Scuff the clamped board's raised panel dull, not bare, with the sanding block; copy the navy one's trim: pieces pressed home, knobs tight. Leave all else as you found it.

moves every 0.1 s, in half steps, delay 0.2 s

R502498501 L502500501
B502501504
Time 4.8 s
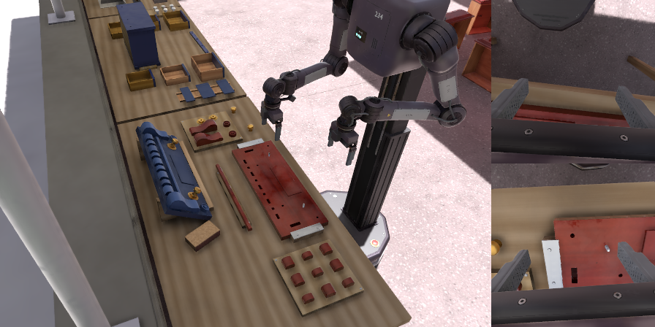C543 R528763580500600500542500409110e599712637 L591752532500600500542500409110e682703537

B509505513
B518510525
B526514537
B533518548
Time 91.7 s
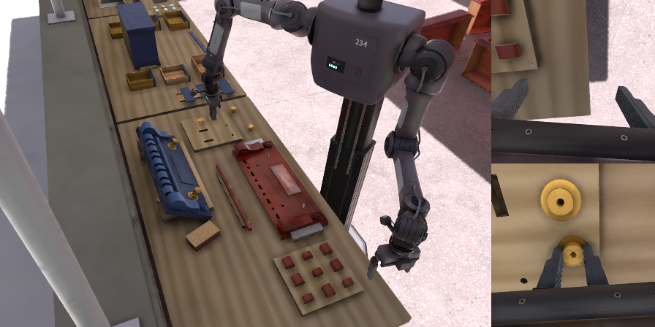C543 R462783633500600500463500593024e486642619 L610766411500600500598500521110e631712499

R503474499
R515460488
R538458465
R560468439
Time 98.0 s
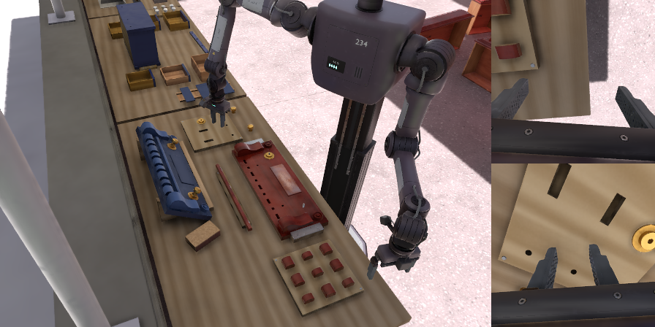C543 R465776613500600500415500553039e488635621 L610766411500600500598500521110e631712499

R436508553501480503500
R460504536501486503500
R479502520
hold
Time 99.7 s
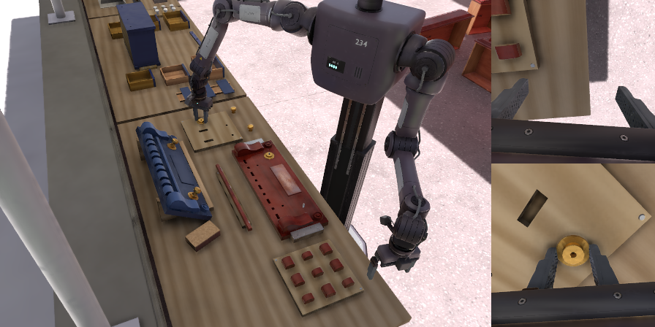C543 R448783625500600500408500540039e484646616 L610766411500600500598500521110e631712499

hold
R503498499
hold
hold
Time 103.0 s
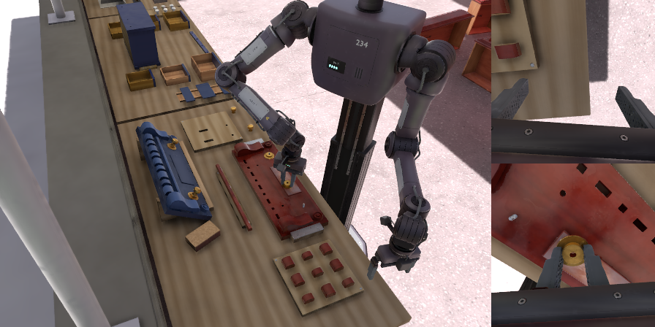C543 R546770504500600500408500539025e492683545 L611766411500600500598500521110e631712499

R533522464
R511526491
R501516503
hold
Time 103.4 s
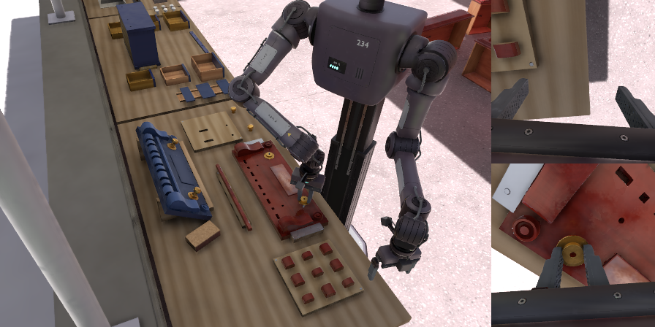C543 R556775491499600501408499539025e501684535 L611767411500600500598500521110e631712499

hold
hold
hold
hold
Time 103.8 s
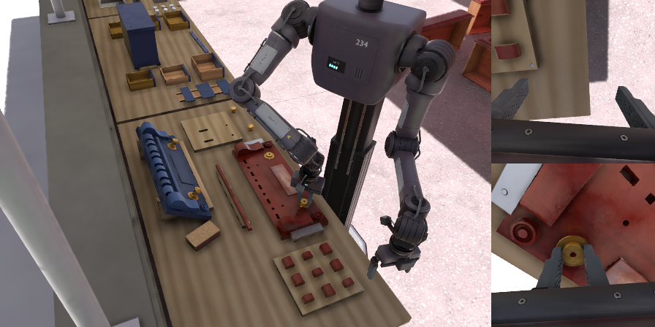C543 R556776491500600500408500539025e501685535 L611766411500600500598500521110e631712499

hold
R498498506
hold
hold
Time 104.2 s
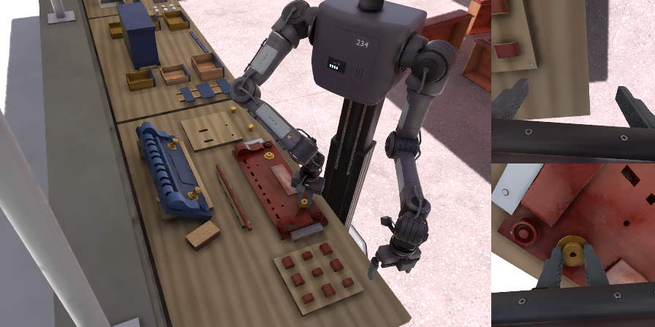C543 R556776491500600500408500539025e500685535 L611766411500600500598500521110e631712499

hold
R501502503
R501508503
R501512503
R501514503
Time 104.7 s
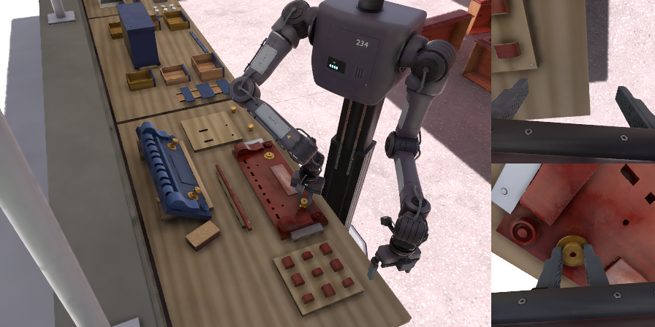C543 R556777492500600500408500539025e501685536 L611767411500600500598500521110e631712499

R499510502
R499502502
hold
hold
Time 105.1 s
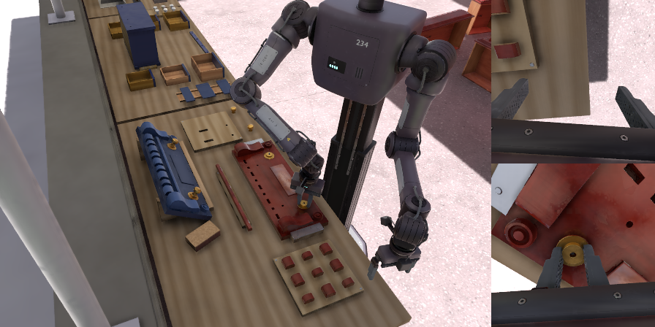C543 R556779492500600500408500539025e501686536 L611767411500600500598500521110e631712499

R501506503
R501512503
R501512503
R501510503
hold
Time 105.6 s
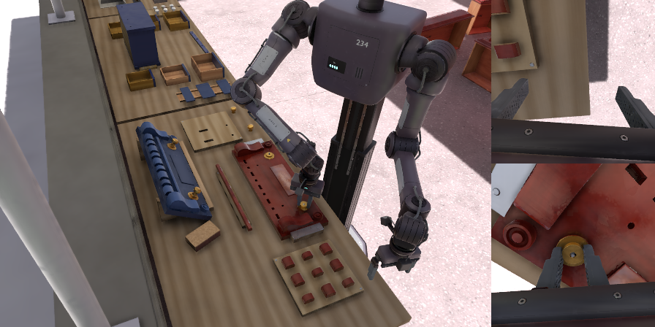C543 R556781492500600500408500539025e502686536 L611767411500600500598500521110e631712499

hold
R501502503500500500515
hold
hold
hold
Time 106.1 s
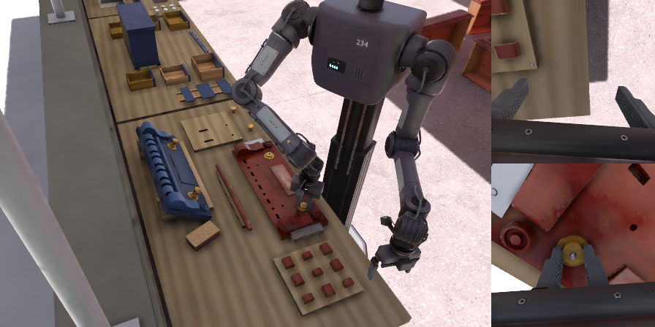C543 R556782492500600500408500539025e502686536 L611766411500600500598500521110e631712499

hold
hold
R502498501
R501484503
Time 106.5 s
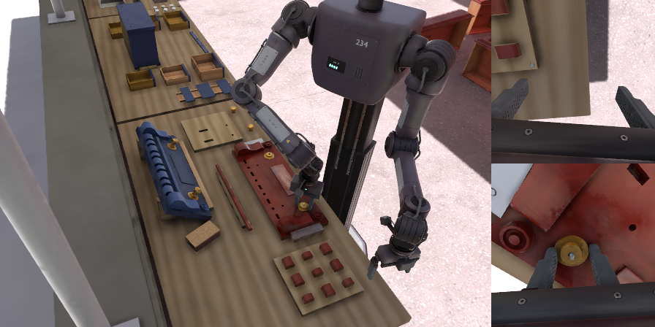C543 R556782492500600500408500539040e502686536 L611766411500600500598500521110e631712499

R496466509
R484462538
R470466567
R457480597
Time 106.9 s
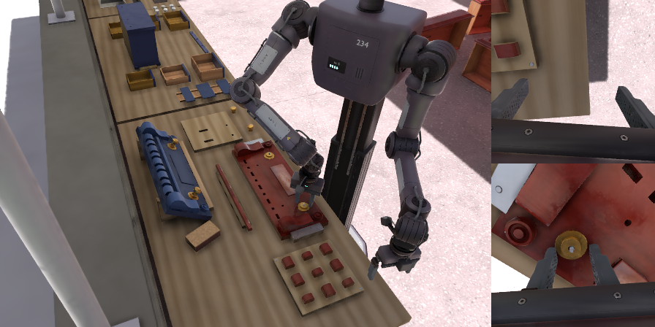C543 R555776495500600500408500539040e498685538 L611767411500600500598500521110e631712499

R448494617
R446502625
R446502625
R447502626
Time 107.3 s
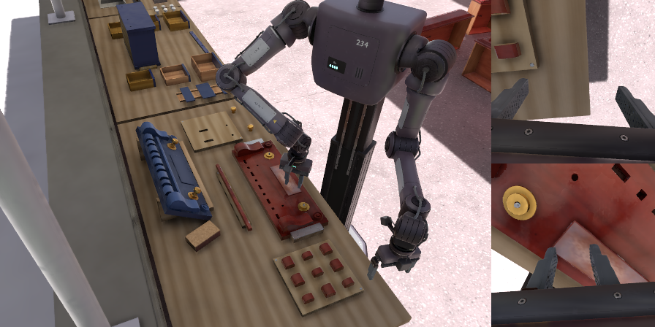C543 R544774518500600500408500539040e485680558 L611766411500600500598500521110e631712499

R448500624
R447500623
R446502625
R447502626
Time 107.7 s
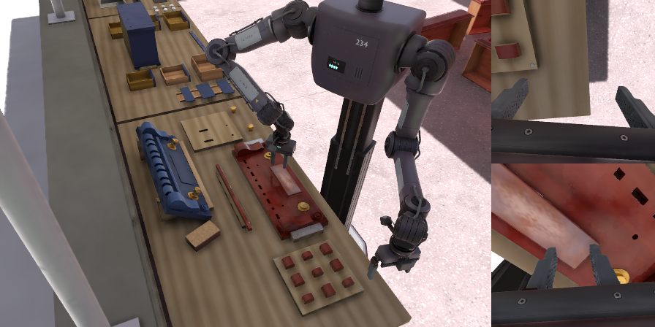C543 R532774546500600500408500539040e478667587 L611766411500600500598500521110e631712499

R447500623
R448500621
R448500621
R447500623
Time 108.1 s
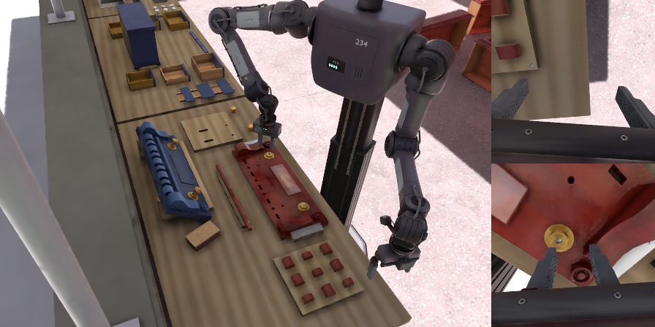C543 R520774574500600500408500539040e482648612 L610766411500600500598500521110e631712499

R445500622
R448500621
R448500621
R447502623
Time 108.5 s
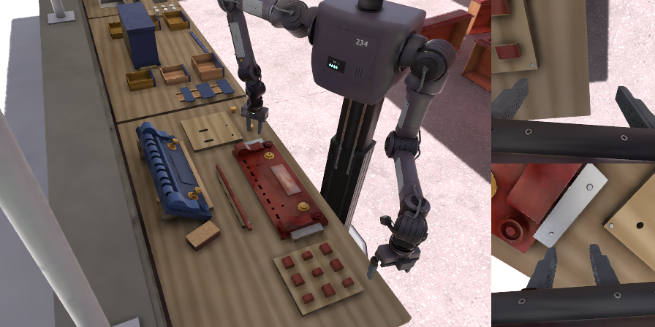C543 R508775601500600500408500539040e489634623 L610766411500600500598500521110e631712499

R450500623
R450500623
R451500621e488510489
R453500610e484520484
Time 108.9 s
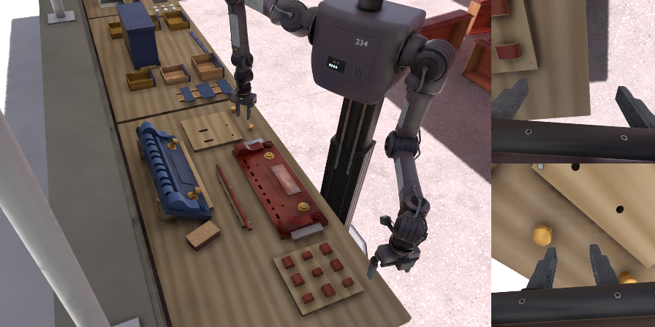C543 R496775629500600500408500539040e491630624 L610766411500600500598500521110e631712499

R460502596e486530486
R476512561
R491518525
R500512507
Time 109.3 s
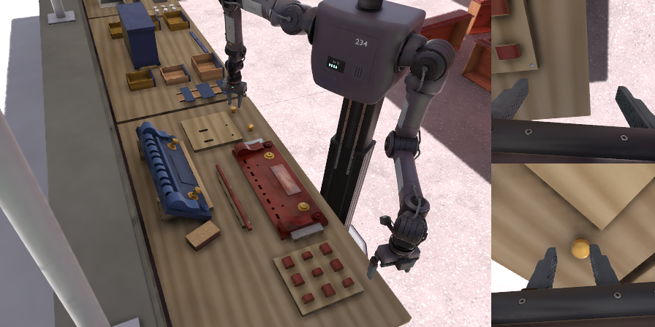C543 R487776649500600500408500539040e488636621 L610766411500600500598500521110e631712499

R503502502
hold
hold
hold
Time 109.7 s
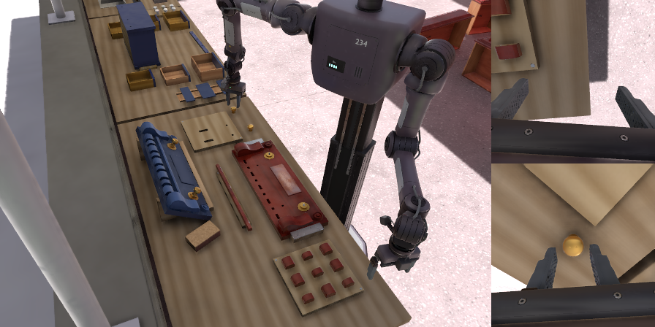C543 R486778650500600500408500539040e487638621 L610766411500600500598500521110e631712499

hold
hold
hold
R506498499
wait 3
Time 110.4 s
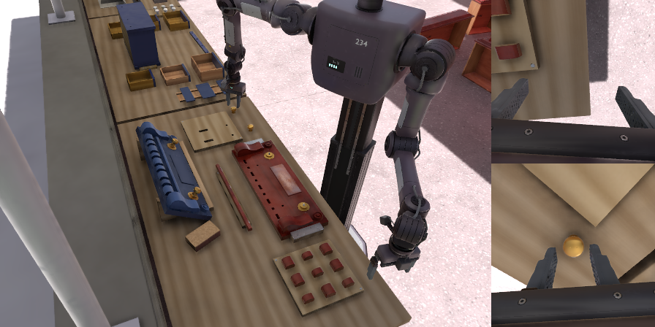C543 R487778650500600500408500539040e487638621 L610766411500600500598500521110e631712499

R499510502
R498522503
R500528500
R502528501
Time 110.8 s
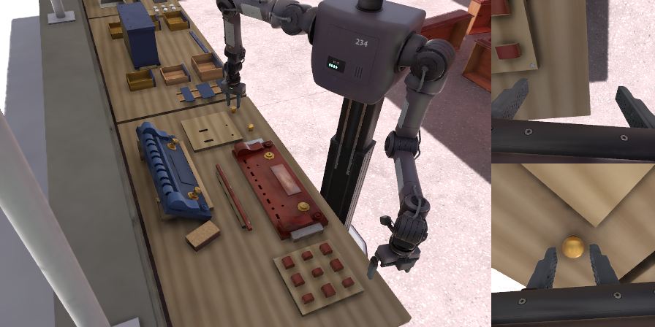C543 R486781650500600500408500539040e487641620 L610766411500600500598500521110e631712499

R503522499
R503514499
R503506499
hold
